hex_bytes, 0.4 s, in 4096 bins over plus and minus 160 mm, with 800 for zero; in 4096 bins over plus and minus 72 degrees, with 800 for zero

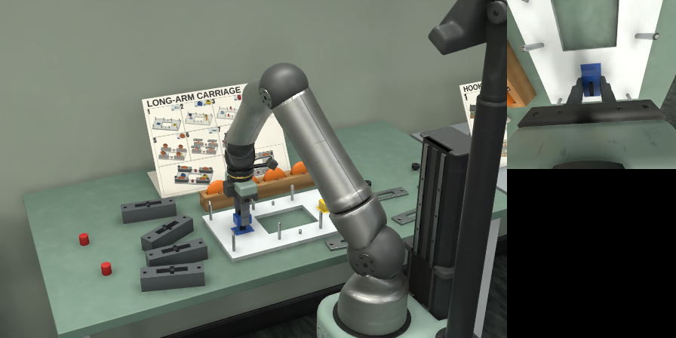R -53 908 1526, 0 100 0, 40 0 -92, 29. Base. Camera 959, -1 45 89, 100 3 0

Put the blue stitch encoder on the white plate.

8027FF89F800800800FF7800800800
